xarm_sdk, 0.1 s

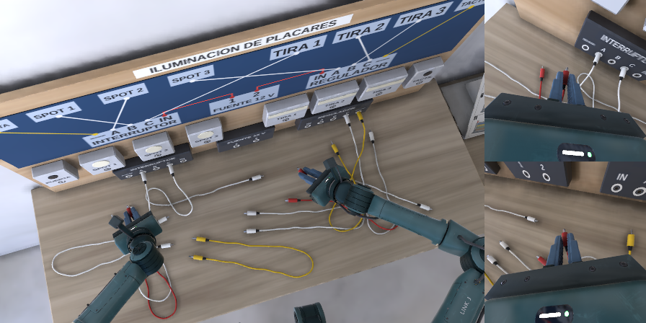R 575 -198 65, 61 37 -70, 52 -86 0, 10. L 590 298 95, 68 21 -70, 29 -96 0, 10. Base. Camera 334 63 1269, 26 -8 -96, -27 -96 0
right.set_servo_cartesian([575.1, -197.6, 64.6, 180.0, -45.2, 31.1])
right.set_gripper_position(80)
left.set_servo_cartesian([589.7, 297.6, 95.1, 180.0, -45.4, 17.1])
left.set_gripper_position(81)
base.move(0.0, 0.0, 0.0)

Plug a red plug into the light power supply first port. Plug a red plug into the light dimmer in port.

right.set_servo_cartesian([586.2, -210.1, 71.9, 179.4, -45.5, 26.0])
right.set_gripper_position(0)
left.set_servo_cartesian([595.5, 241.1, 95.2, 180.0, -45.4, 14.0])
left.set_gripper_position(4)
base.move(0.1, 0.0, 0.0)
